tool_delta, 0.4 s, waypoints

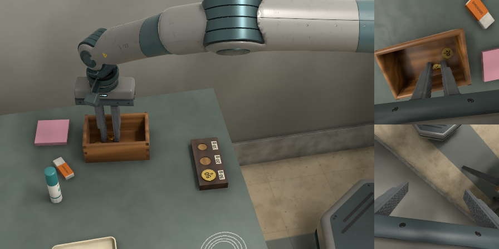R 299 867 1337, 0 100 0, -71 0 -70, 128. L -175 1037 972, 0 100 0, -100 0 2, 19. Camera 1057, 1 72 70, 100 -1 0

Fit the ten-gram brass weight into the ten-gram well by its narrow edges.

R500500500500500500500 L502484441500500500495
